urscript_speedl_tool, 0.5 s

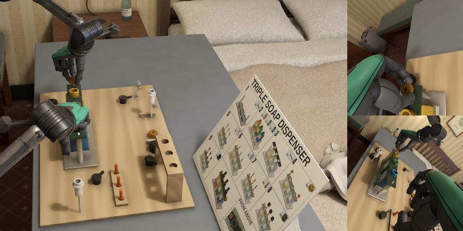R -210 699 912, 7 96 28, -4 -28 96, 21, tips 16 21 106, 17 72 107, 6 43 75, -10 40 66, -22 39 59. L -267 761 1292, -2 100 0, 68 2 -73, 16, tips 16 -30 124, 24 -60 125, 6 -63 125, -10 -43 56, -22 -42 51. Base. Camera 902, 2 56 82, 100 -4 0

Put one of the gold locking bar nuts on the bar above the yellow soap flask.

speedl(in_tool([0.000, 0.000, 0.000, 0.00, 0.00, 0.00]), a=5) # right
rq_move(198) # right
set_thumb([0.000, 0.000, 0.000]) # right
set_index([0.000, 0.000, 0.000]) # right
set_middle([0.000, 0.000, 0.000]) # right
set_ring([0.000, 0.000, 0.000]) # right
set_little([0.000, 0.000, 0.000]) # right
speedl(in_tool([0.000, 0.000, 0.005, 0.00, 0.00, 0.00]), a=5) # left
rq_move(250) # left
set_thumb([0.000, 0.000, 0.000]) # left
set_index([0.000, 0.000, 0.000]) # left
set_middle([0.000, 0.000, 0.000]) # left
set_ring([0.000, 0.000, 0.000]) # left
set_little([0.000, 0.000, 0.000]) # left
set_base([0.000, 0.000, 0.000])
